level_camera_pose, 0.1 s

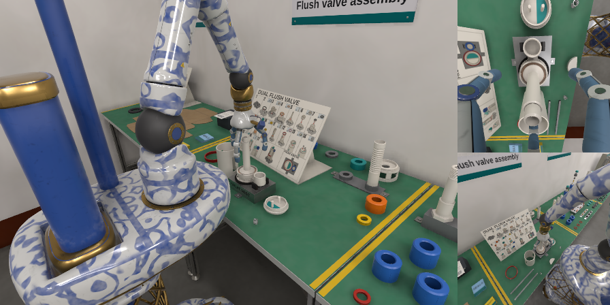R 25 434 873, 0 100 0, -100 0 -9, 122, tips 0 -66 147, 61 35 147, -61 35 147. Base. Camera 593, -4 45 89, 100 8 0
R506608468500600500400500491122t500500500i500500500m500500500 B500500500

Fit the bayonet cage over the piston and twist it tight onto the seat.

R506603468500600500400500491113t500504500i496498500m504498500
